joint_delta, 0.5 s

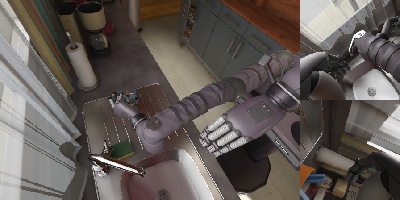R joints -12 84 -15 11 91 -85 -167, 781 -313 1053, -36 -91 -22, 91 -39 11, 50, tips 15 9 140, 23 74 140, 6 75 141, -9 32 70, -22 32 62. L joints -40 17 -4 100 -47 51 56, 593 17 1208, 0 0 -100, -100 0 0, 114, tips 15 24 137, 21 -109 141, 4 -109 141, -13 -110 136, -28 -111 118. Torso joints 541. Camera 860 102 1608, -24 -53 -82, -92 38 3

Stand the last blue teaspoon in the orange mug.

R501529472410533495438499t500499500i500500500m500500500r500501500l500500500 L496500495501501498500500 T501
